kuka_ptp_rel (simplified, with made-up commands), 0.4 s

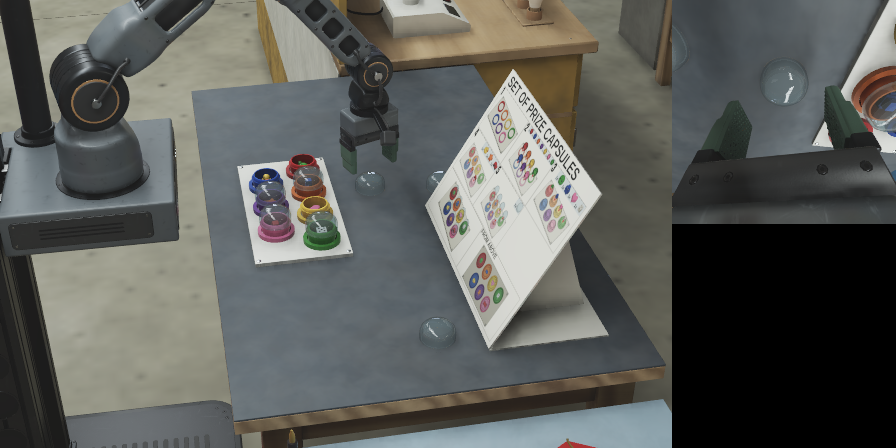R joints -13 47 95 0 38 82, 538 109 57, 1 0 -100, -93 -36 -1, 75. Torso joints 583. Base. Camera 245 -1666 1084, 11 83 -55, 99 -14 -2

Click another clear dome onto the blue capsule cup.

PTP_REL {A1 -0.08, A2 4.92, A3 -1.53, A4 0.01, A5 -3.39, A6 0.08}
